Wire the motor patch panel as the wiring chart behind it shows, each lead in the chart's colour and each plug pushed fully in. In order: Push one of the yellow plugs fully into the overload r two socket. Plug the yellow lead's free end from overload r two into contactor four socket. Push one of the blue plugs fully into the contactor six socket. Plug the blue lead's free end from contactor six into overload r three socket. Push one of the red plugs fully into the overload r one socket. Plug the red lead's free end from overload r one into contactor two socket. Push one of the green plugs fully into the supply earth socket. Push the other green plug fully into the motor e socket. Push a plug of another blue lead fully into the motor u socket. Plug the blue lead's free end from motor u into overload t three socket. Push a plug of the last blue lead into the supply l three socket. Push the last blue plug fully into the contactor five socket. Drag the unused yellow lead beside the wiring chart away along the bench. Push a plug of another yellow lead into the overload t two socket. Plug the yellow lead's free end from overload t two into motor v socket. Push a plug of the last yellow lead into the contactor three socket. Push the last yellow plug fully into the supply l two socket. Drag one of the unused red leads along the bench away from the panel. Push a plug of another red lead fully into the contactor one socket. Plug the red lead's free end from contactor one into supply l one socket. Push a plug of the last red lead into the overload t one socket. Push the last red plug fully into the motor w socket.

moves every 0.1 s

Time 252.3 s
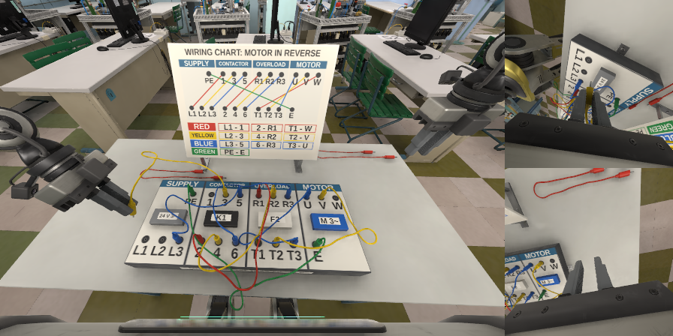C550 R601577327500600500600500501021e628529261 L436592293552584486494520598012e372533241 E500550

L527515476516506478500
L521521481514504483500
L514525488510502488500e502503486
L508525493507502492500e501504495
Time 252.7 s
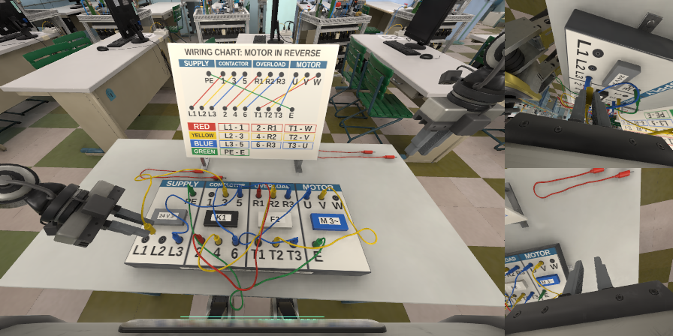C550 R601577327500600500600500501021e628529261 L444600286570571497501503600012e372535230 E500550

L503521497504501496500
L501516498
L500510499
L500505501
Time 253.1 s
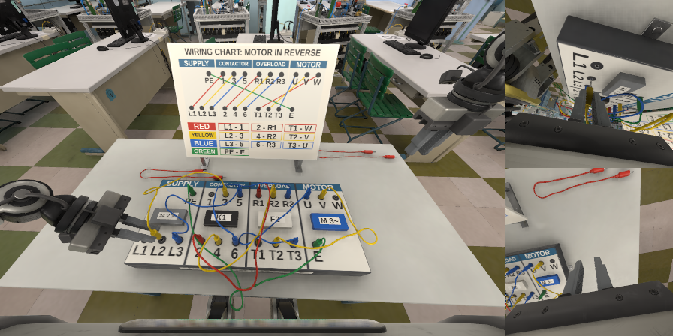C550 R601577327500600500600500501021e628529261 L445606286572570498502500600012e372535231 E500550

hold
hold
hold
hold
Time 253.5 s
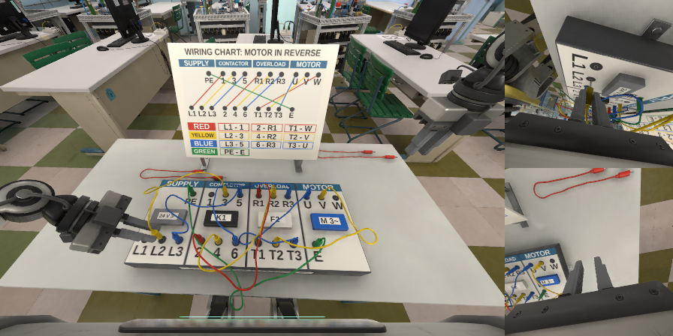C550 R601577327500600500600500501021e628529261 L445607286571570498502500600012e372535232 E500550

hold
hold
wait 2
L500501499
L500501499501500501500
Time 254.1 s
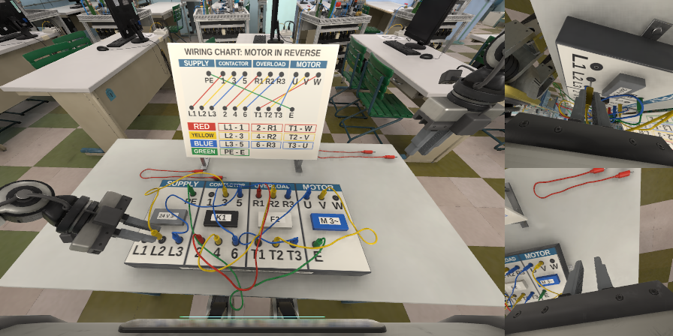C550 R601577327500600500600500501021e628529261 L445607286571570498502500600012e372535231 E500550

L500502499501500502500
L500504500
L500506500
L500506500
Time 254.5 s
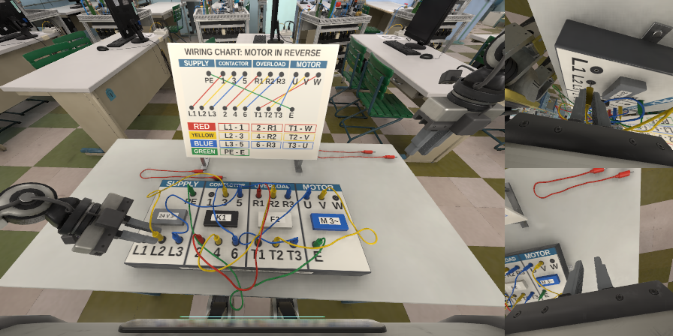C550 R601577327500600500600500501021e628529261 L445608285570571499502500600012e372535232 E500550

L500506500
L500507500
L500508500
L500508500
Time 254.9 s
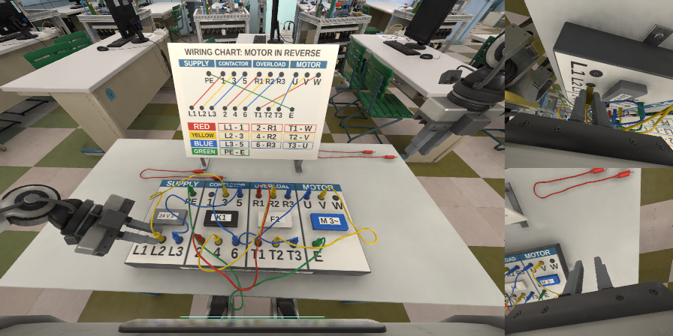C550 R601577327500600500600500501021e628529261 L445610286571571499502499600012e372535233 E500550

L500510500
L500512500
L500513500
L500514500
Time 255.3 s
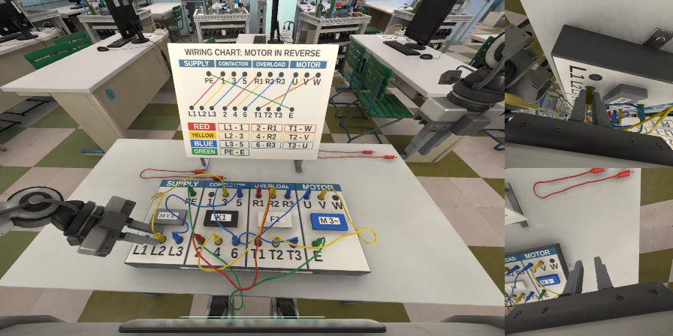C550 R601577327500600500600500501021e628529261 L445611286571570499502499600012e372536234 E500550

L500514500
L500516500
L500501501500500500500
L500501501500500502500
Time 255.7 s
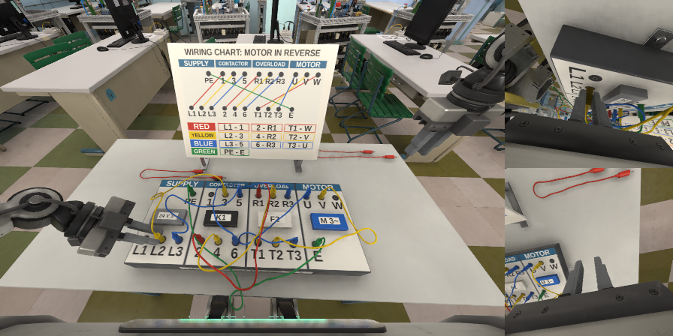C550 R601578327500600500600500501021e628529261 L445611285572569499502500600012e372535234 E500550

hold
hold
hold
hold
L500500500500500502500
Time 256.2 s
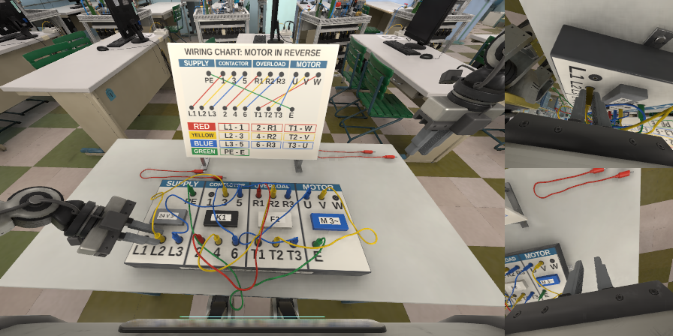C550 R601577327500600500600500501021e628529261 L445611285571570499503500600012e372535234 E500550

hold
L500499500
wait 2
L500500500
hold
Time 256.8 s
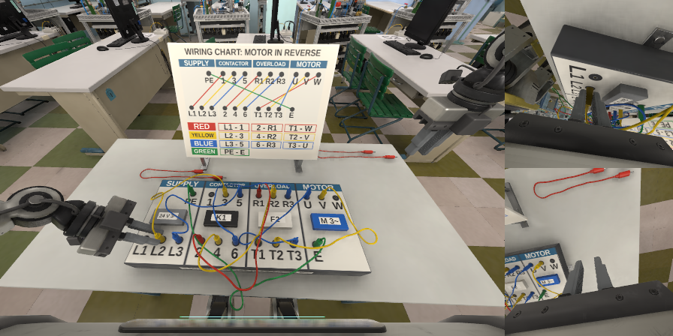C550 R601577327500600500600500501021e628529261 L445611285571571498503500600012e372535234 E500550

hold
hold
L500500500500500500510
L500500500500500500509
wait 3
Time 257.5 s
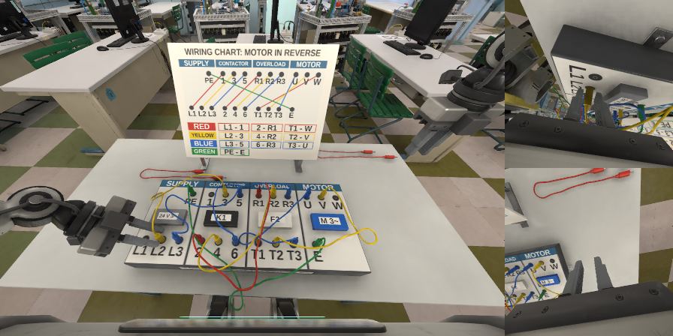C550 R601577327500600500600500501021e628529261 L445611285571571498503500600021e372535234 E500550

hold
L497497500
L494492500500500501500
L489485501499499501500
L485479503498497502500
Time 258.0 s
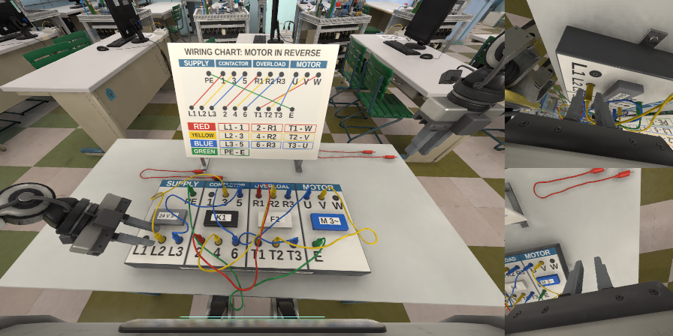C550 R601577327500600500600500501021e628529261 L442608285570571498502500600021e372535231 E500550

L482472509496493504500
L480468515493488507500
L478469524490483510500
L477474532487478512500
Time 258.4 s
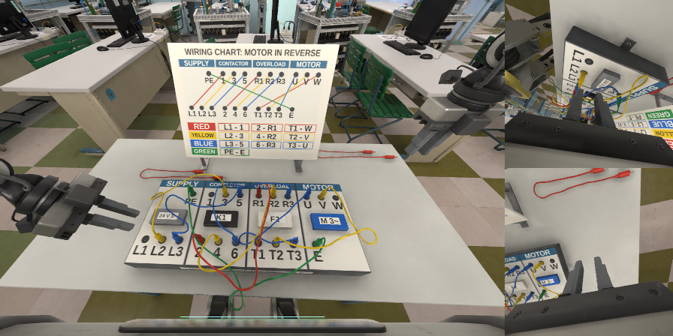C550 R601577327500600500600500501021e628529261 L435597290564577502489507599021e373535226 E500550

L475482539487475513500
L472491543488473513500
L471497546490472512500
L470500548491472512500
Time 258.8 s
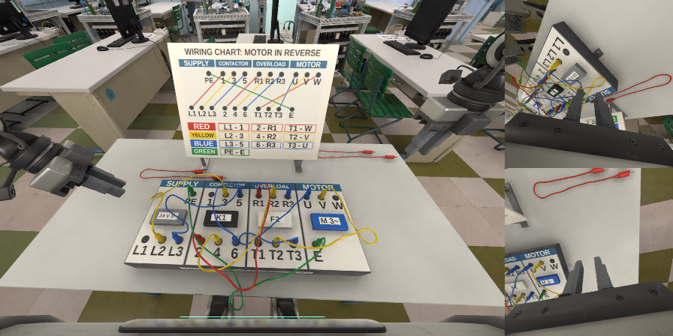C550 R601577327500600500600500501021e628529261 L422590309545589508447519582021e372533237 E500550

L469502549493471512500
L469503548494470512500
Re499500500 L470506546496470511500e507494535
L471512543497470511500
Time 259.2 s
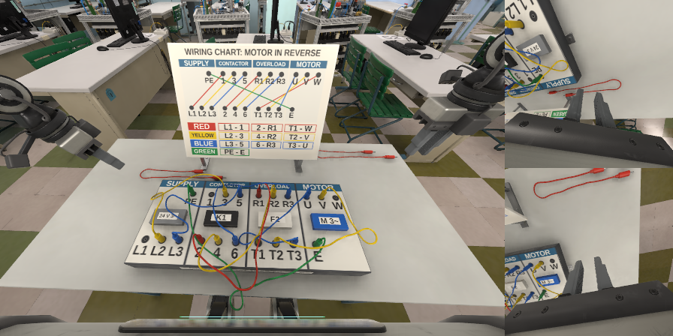C550 R601577327500600500600500501021e628529261 L410591327527595513418516555021e374532253 E500550

L474521539499470510500
L478530533500472509500
L482535524501477507500
L487536517501482505500
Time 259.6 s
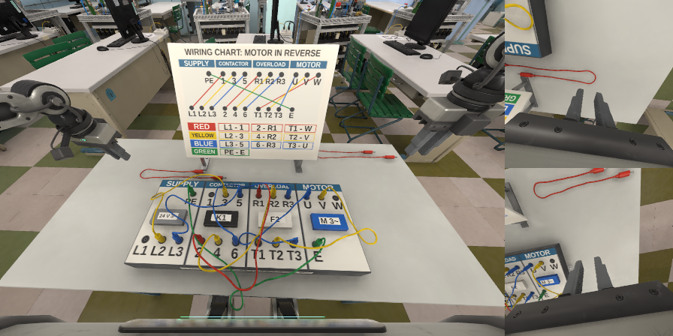C550 R601577327500600500600500501021e628529261 L399602344506598519401503513021e378533265 E500550

L492531509501489504500
L497523504501495502500
L499513501
L500506500
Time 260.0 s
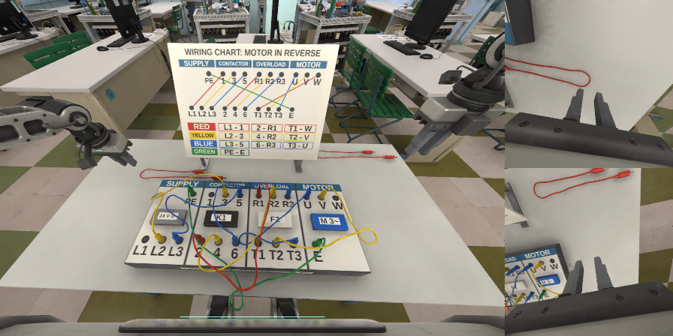C550 R601577327500600500600500501021e628529261 L397612346501598520400500502021e380536269 E500550

L500502500
hold
hold
hold
hold
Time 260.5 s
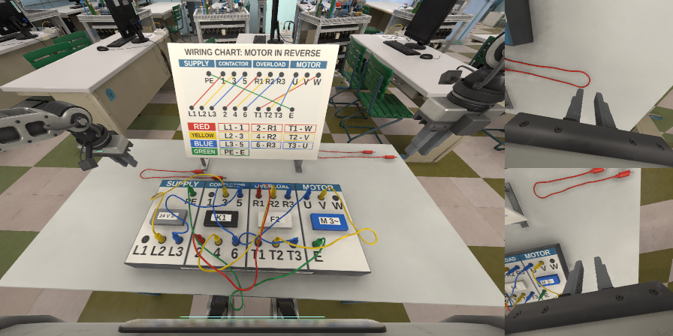C550 R601577327500600500600500501021e628529261 L397613346501598520400500502021e380536269 E500550

L500505502500504500500
L501511504500508500500
L502521508500514500500
L502528510500517500500e510507516
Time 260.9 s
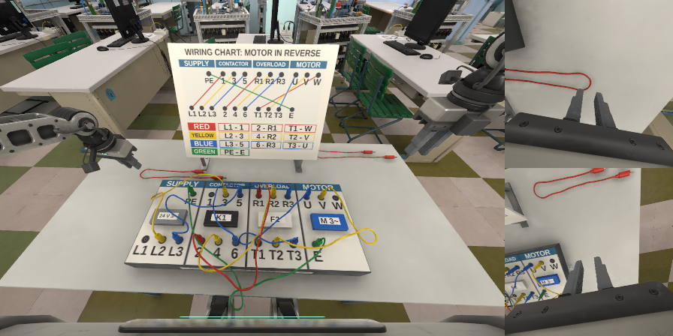C550 R601577327500600500600500501021e628529261 L398619349504598520402500517021e382538271 E500550

L501528509500514500500e510509515
L500521507500508501500
L500514503500504500500
L501507502
